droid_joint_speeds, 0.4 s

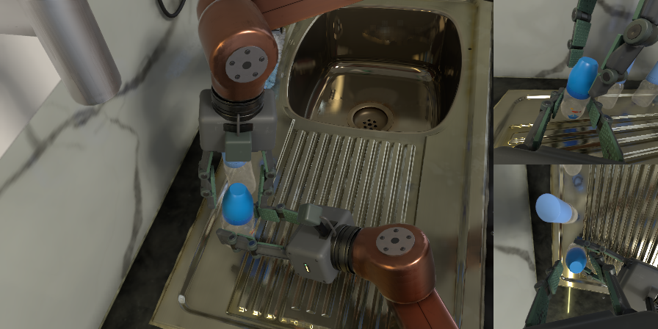R joints 103 1 -96 15 -65 78 -77, 720 151 983, 14 9 -99, -93 -33 -16, 63. L joints 44 53 -69 105 -23 -47 89, 723 158 910, 93 -20 -31, -25 -96 -13, 52. Torso joints 387. Camera 491 534 1578, 30 -57 -77, -94 -30 -15

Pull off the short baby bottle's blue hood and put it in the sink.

[-0.03, -0.05, -0.01, -0.09, 0.00, -0.01, -0.04, 0.54, 0.00, 0.00, 0.00, 0.00, 0.00, 0.00, 0.00, 0.68, 0.000]
